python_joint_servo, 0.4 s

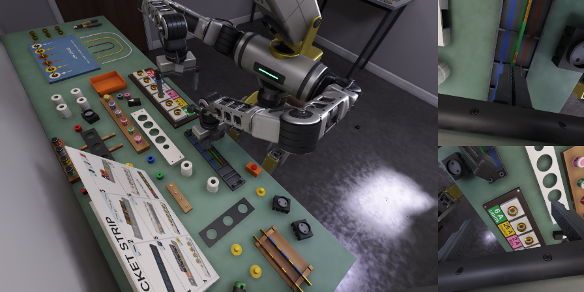R joints 123 62 -98 129 115 -97 1, 310 -221 207, 0 0 -100, 91 -41 0, 110. L joints 103 0 -110 103 99 -67 -3, 318 -68 37, 0 -1 -100, -98 21 0, 2. Torso joints 388. Base. Camera 720 251 696, -51 -34 -79, -64 76 9
right.servo_j([2.141, 1.087, -1.711, 2.255, 2.006, -1.689, 0.026])
right.gripper.move(0.110)
left.servo_j([1.797, -0.004, -1.921, 1.800, 1.722, -1.171, -0.049])
left.gripper.move(0.002)
torso.move(0.388)
base.move(0.000, 0.000, 0.000)

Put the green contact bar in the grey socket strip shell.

left.servo_j([1.789, -0.021, -1.931, 1.787, 1.718, -1.179, -0.046])
left.gripper.move(0.000)
